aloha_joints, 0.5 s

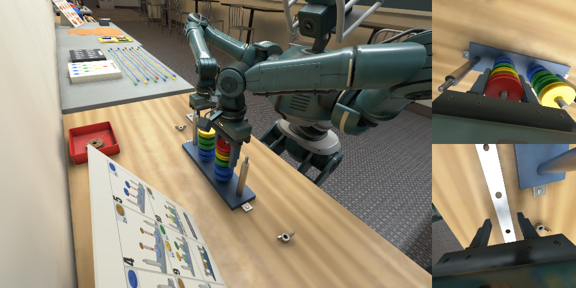R joints 119 40 -116 121 -73 74 -17, 369 -143 39, -2 0 -100, 100 0 -2, 56. L joints 128 24 -123 98 -56 73 58, 452 105 94, 0 0 -100, 0 -100 0, 56. Torso joints 254. Base. Camera 717 428 445, -46 -65 -60, -84 54 7
[2.238, 0.423, -2.152, 1.705, -0.983, 1.276, 1.016, 0.51, 2.081, 0.705, -2.019, 2.109, -1.267, 1.298, -0.300, 0.51, 0.254, 0.000, 0.000, 0.000]

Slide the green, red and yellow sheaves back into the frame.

[2.228, 0.418, -2.170, 1.715, -0.992, 1.249, 1.019, 0.42, 2.033, 0.697, -2.054, 2.121, -1.333, 1.248, -0.276, 0.51, 0.255, 0.000, 0.000, 0.000]
